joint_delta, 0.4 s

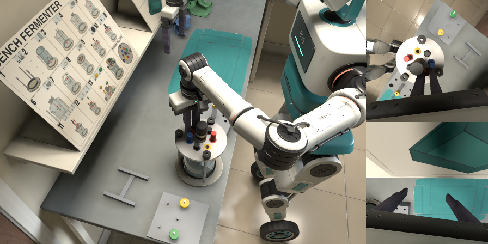R joints 103 37 -97 76 -80 94 -119, 550 -240 232, 0 0 -100, -39 -92 0, 128. L joints 100 40 -94 95 -82 91 -7, 482 186 202, -1 0 -100, 89 45 -1, 14. Torso joints 385. Base. Camera 501 791 973, 1 -63 -77, -100 -2 0

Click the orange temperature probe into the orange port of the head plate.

R499496499492500500497500 L484499493498488485498492
